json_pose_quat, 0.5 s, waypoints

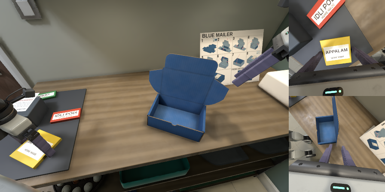R 593 -145 230, 7 41 -91, 96 -28 -5, 39. L 226 478 22, 0 0 -100, 0 -100 0, 128. Base. Head 20 42. Camera 149 29 474, 70 26 -67, 34 -94 0
{"right": {"position": [0.593, -0.145, 0.230], "rotation": [0.145, -0.786, -0.581, -0.154], "gripper": 0.039}, "left": {"position": [0.226, 0.478, 0.022], "rotation": [0.001, -1.000, 0.002, 0.002], "gripper": 0.128}, "base": [0.000, 0.000, 0.000], "head": [0.351, 0.732]}

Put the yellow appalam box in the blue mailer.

{"right": {"position": [0.593, -0.145, 0.229]}, "left": {"position": [0.226, 0.478, 0.023], "rotation": [0.001, -1.000, 0.002, 0.001], "gripper": 0.122}}
